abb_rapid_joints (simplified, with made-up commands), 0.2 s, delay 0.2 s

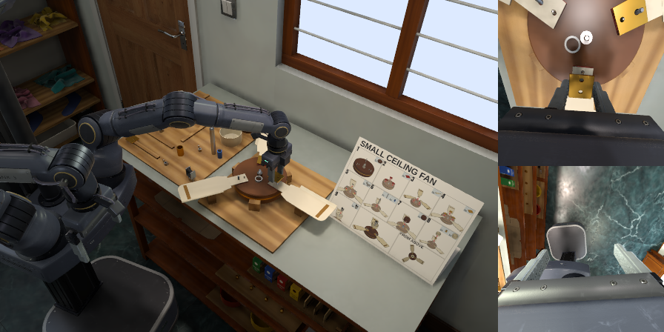R joints -4 7 15 90 -21 90 20, 395 -207 400, 0 0 -100, 0 -100 0, 110. L joints -5 65 -59 54 35 70 128, 608 393 125, 0 0 -100, 30 95 0, 39. Torso joints 576. Base. Camera 948 -627 1201, -29 66 -69, 92 39 -1
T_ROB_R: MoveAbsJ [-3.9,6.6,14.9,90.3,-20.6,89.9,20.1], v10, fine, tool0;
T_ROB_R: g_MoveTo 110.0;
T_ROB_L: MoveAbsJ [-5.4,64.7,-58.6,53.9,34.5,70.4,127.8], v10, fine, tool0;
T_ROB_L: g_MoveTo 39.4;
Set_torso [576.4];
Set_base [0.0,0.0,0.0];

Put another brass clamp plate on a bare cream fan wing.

T_ROB_R: MoveAbsJ [-3.9,6.7,14.9,90.3,-20.6,90.0,20.1], v10, fine, tool0;
T_ROB_L: MoveAbsJ [-4.9,65.2,-58.3,54.0,34.8,69.4,127.5], v10, fine, tool0;
T_ROB_L: g_MoveTo 0.5;
Set_base [-0.1,0.0,0.0];
